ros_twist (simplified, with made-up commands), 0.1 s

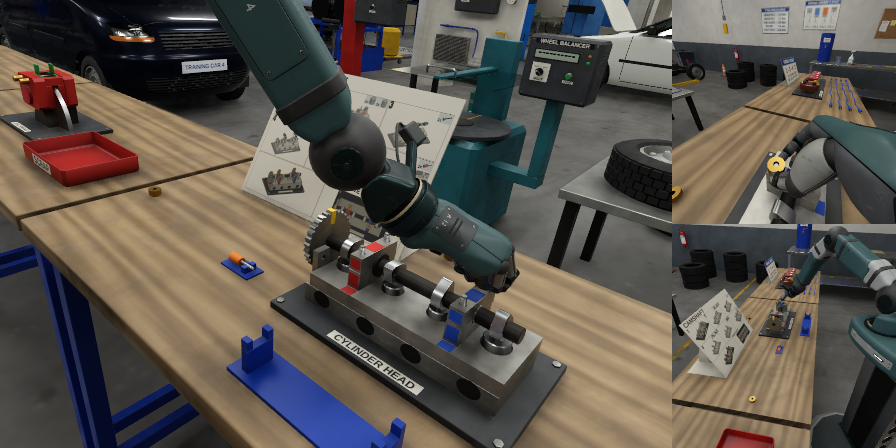R 271 -688 976, 55 -25 -79, -42 -91 0, 7, tips 13 32 124, 15 65 125, 6 45 63. Base. Camera -247 -632 1279, 87 22 -45, 28 -96 7

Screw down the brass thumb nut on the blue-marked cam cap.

twist: {linear: {x: 0.000, y: 0.000, z: 0.000}, angular: {x: 0.00, y: 0.00, z: 0.00}}
gripper: {position: 0.000}
thumb: {thumb_x: -0.057, thumb_y: -0.111, thumb_z: 0.051}
index: {index_x: -0.032, index_y: 0.104, index_z: 0.051}
middle: {middle_x: 0.000, middle_y: 0.000, middle_z: 0.000}
cmd_vel: {linear: {x: 0.000, y: 0.000}, angular: {z: 0.00}}
